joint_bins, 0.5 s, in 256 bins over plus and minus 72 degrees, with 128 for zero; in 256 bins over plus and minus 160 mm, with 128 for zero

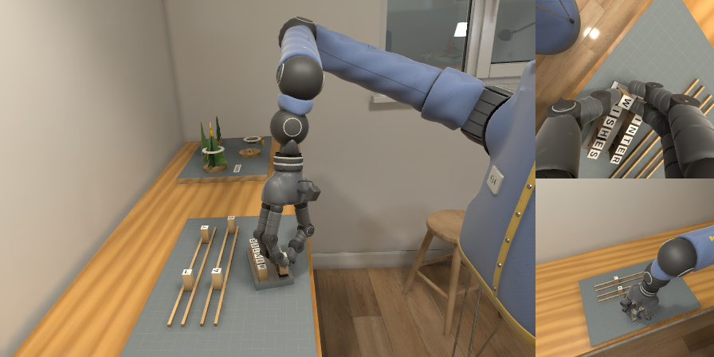R joints 114 32 -99 129 -67 12 152, 586 7 91, 8 24 -97, 77 60 21, 10, tips 0 -17 176, 15 14 177, -15 17 179. Torso joints 490. Base. Camera 558 710 543, 7 -93 -37, -100 -5 -6

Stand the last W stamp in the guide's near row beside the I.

126 129 127 129 129 126 123 0 128 128 128 128 128 128 128 128 128 128 128 128 128
